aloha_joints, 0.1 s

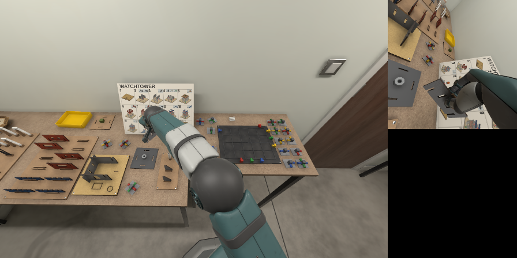R joints -85 52 61 27 -24, 121 749 137, 25 7 -96, -25 97 0, 0, tips 15 40 123, 24 52 125, 6 52 125. Torso joints 643. Base. Head 52 50. Camera -14 234 732, 39 51 -77, 79 -61 0
[-1.489, 0.907, 1.071, 0.469, -0.423, 0.00, 0.015, 0.040, 0.123, 0.024, 0.052, 0.125, 0.006, 0.052, 0.125, 0.643, 0.000, 0.000, 0.000, 0.914, 0.874]

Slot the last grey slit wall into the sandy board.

[-1.491, 0.909, 1.068, 0.469, -0.421, 0.00, 0.022, 0.081, 0.096, 0.017, 0.027, 0.110, 0.004, 0.032, 0.112, 0.643, 0.044, 0.002, 0.124, 0.912, 0.874]
